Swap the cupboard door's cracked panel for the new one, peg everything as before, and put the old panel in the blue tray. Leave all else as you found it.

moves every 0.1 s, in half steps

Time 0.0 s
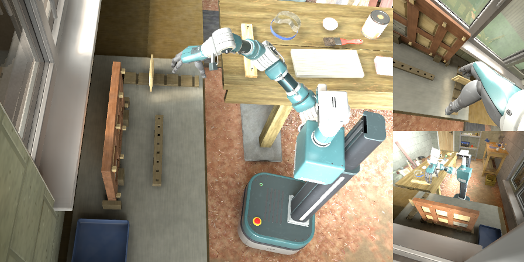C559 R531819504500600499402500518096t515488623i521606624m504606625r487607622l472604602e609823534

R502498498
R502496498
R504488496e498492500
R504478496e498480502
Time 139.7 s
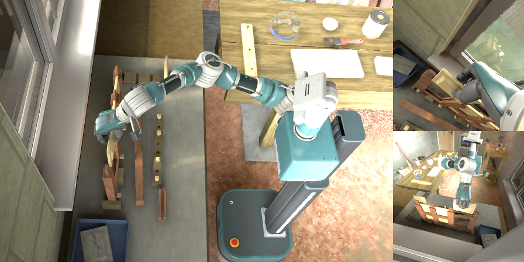C559 R466805419501600500401501486013t515531624i521559625m504557625r487555622l473555610e545782480

hold
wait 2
R504498499
R506498499
hold
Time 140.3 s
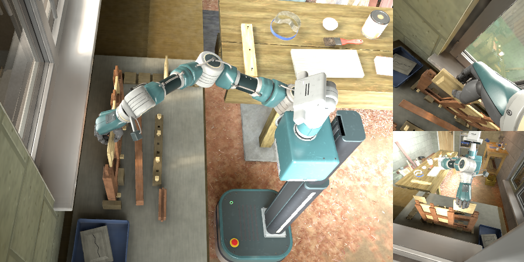C559 R466805419501600500401501486013t515531624i521559625m504557625r487555622l473555610e545782480

hold
hold
Ri500490496r500498499l500504500
hold
Rl500504500
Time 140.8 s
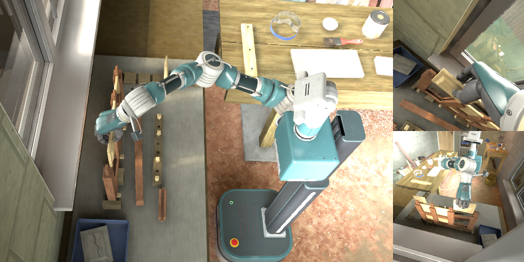C559 R466805419501600500401501486013t515531624i521560625m504558625r487556622l473558610e545782480

Rt500522492i499489496r501497499l500503500
hold
Ri499490497
hold
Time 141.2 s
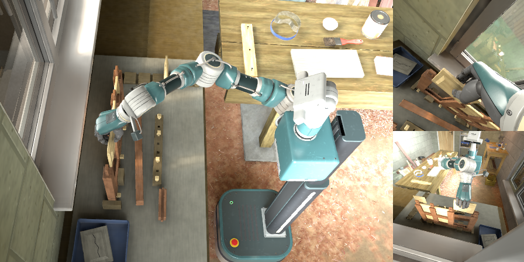C559 R466805419501600500401501486013t515532624i521560626m504558625r487556622l473561610e545782480

hold
hold
R500500498
R496502499
R493502497
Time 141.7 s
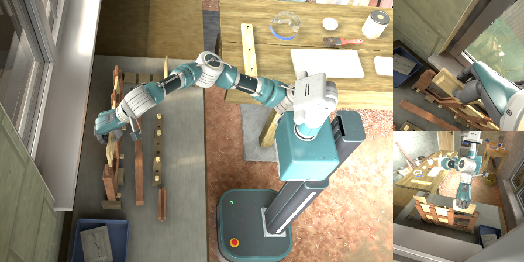C559 R465806420501600500401501486013t515532624i521560626m504558625r487556622l473561610e545782479

R493500497
R495500497
R496502499
R498504498500500498500
